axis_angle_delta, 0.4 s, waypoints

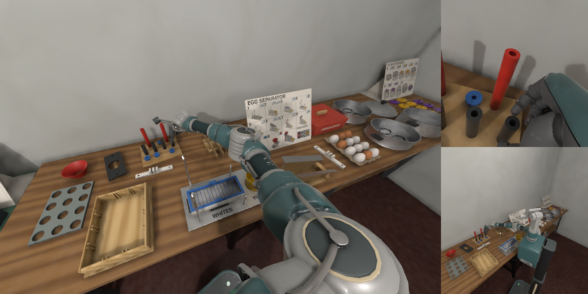R 789 -178 69, 13 31 -94, 95 -32 2, 22, tips 15 21 125, 15 72 125, 6 44 74, -10 40 66, -21 39 59. Base. Head -35 45. Camera 122 -50 625, 58 -40 -71, -57 -82 0

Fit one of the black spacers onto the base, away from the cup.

position: 0.0 0.0 -0.1; rotation: -0.27 -0.95 -0.17 0.2; gripper: 1.4; thumb: 0.0 0.7 0.0; index: 0.0 -0.4 0.0; middle: -0.1 0.0 0.0; ring: 0.0 0.0 0.0; little: 0.0 0.0 0.0
base: 0.0 0.0 0.0
